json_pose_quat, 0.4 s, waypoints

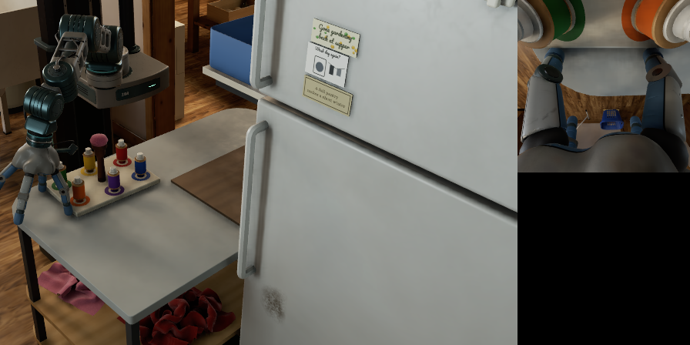R 534 -546 36, 0 -25 -97, 70 -69 18, 160, tips 0 -93 158, 93 0 158, 0 94 158, -94 0 158. Camera 1808 -1103 988, -57 62 -54, 70 71 7
{"arm": {"position": [0.534, -0.546, 0.036], "rotation": [0.116, 0.919, 0.373, -0.049], "gripper": 0.160, "thumb": [0.000, -0.093, 0.158], "index": [0.093, 0.000, 0.158], "middle": [0.000, 0.094, 0.158], "ring": [-0.094, 0.000, 0.158]}}

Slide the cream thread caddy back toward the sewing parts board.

{"arm": {"position": [0.531, -0.507, 0.036], "rotation": [0.121, 0.918, 0.373, -0.051], "thumb": [0.000, -0.095, 0.157], "index": [0.095, 0.000, 0.158]}}
